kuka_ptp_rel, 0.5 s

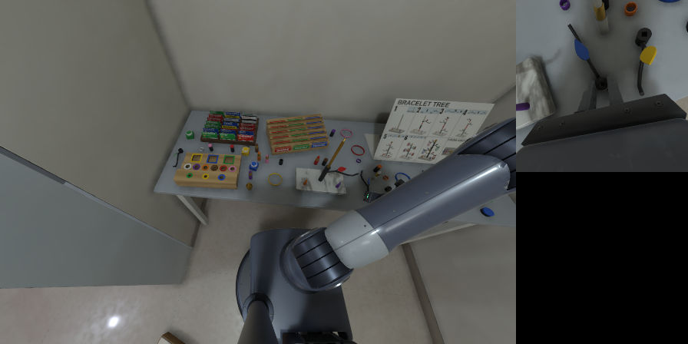R joints 65 54 107 105 28 -148, 340 -367 20, 58 -18 -80, -30 -95 0, 22. Torso joints 510. Base. Camera 10 151 742, 54 -1 -84, -1 -100 0

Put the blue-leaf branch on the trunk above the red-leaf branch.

PTP_REL {A1 -0.09, A2 -11.29, A3 2.02, A4 -19.34, A5 -0.38, A6 20.28}
GRIP(15.7)
